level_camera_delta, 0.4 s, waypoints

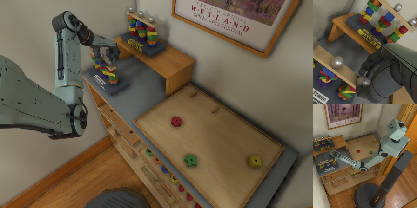R -234 501 696, 2 100 1, 71 -2 71, 25, tips 19 34 148, 31 78 150, 7 79 149, -13 52 68. Base. Camera 678, 0 76 64, 100 0 0

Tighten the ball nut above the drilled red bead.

R502501499500430502503t500498500i499502500m501502500r500498508 B500500500
